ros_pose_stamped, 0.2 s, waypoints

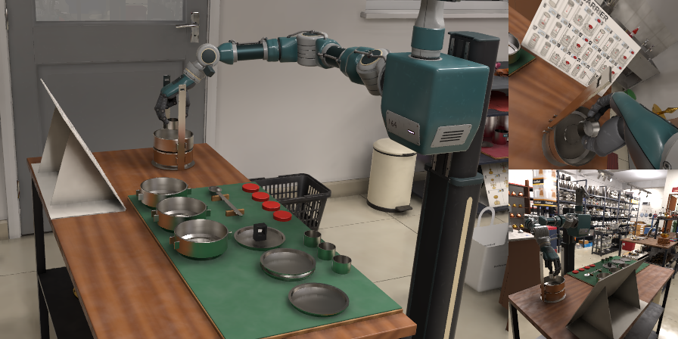R 483 -621 147, 0 -1 -100, 99 -13 1, 35, tips 15 21 125, 24 70 125, 7 72 125, -10 43 56, -22 42 51. Base. Camera 1129 1317 737, -41 -85 -34, -91 41 5
pose: {position: {x: 0.4826, y: -0.6205, z: 0.1469}, orientation: {x: 0.752, y: 0.659, z: -0.002, w: 0.005}}
gripper: {position: 0.0352}
thumb: {thumb_x: 0.0152, thumb_y: 0.0208, thumb_z: 0.1245}
index: {index_x: 0.0239, index_y: 0.0700, index_z: 0.1250}
middle: {middle_x: 0.0065, middle_y: 0.0719, middle_z: 0.1255}
ring: {ring_x: -0.0100, ring_y: 0.0425, ring_z: 0.0557}
little: {little_x: -0.0218, little_y: 0.0418, little_z: 0.0506}
base: {forward: 0.0000, left: 0.0000, turn_left: 0.000}

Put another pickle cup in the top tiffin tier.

pose: {position: {x: 0.4824, y: -0.6203, z: 0.1118}, orientation: {x: 0.752, y: 0.659, z: -0.001, w: 0.006}}
gripper: {position: 0.0199}
thumb: {thumb_x: 0.0156, thumb_y: 0.0324, thumb_z: 0.1226}
index: {index_x: 0.0236, index_y: 0.0665, index_z: 0.1245}
middle: {middle_x: 0.0063, middle_y: 0.0650, middle_z: 0.1238}
ring: {ring_x: -0.0104, ring_y: 0.0426, ring_z: 0.0556}
little: {little_x: -0.0214, little_y: 0.0418, little_z: 0.0505}
base: {forward: 0.0000, left: -0.0001, turn_left: 0.000}
